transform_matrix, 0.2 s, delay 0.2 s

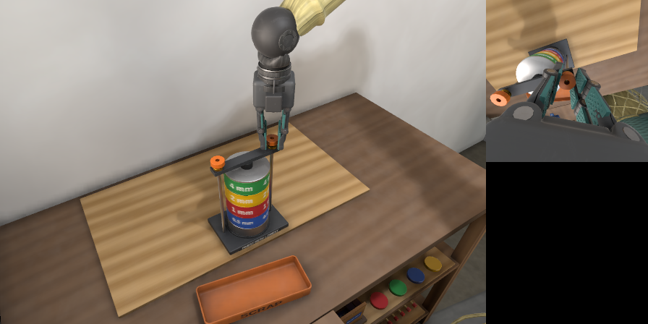R 619 -292 265, 0 1 -100, -99 -12 0, 24. Base. Camera 552 348 748, 16 -74 -65, -98 -18 -3
matrix: 0.116 -0.993 0.000 0.619 -0.993 -0.116 0.005 -0.292 -0.005 0.000 -1.000 0.265; gripper: 0.024
base: 0.000 0.000 0.000

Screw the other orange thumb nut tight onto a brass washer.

matrix: -0.631 -0.775 -0.001 0.620 -0.775 0.631 -0.001 -0.292 0.002 0.000 -1.000 0.267; gripper: 0.014
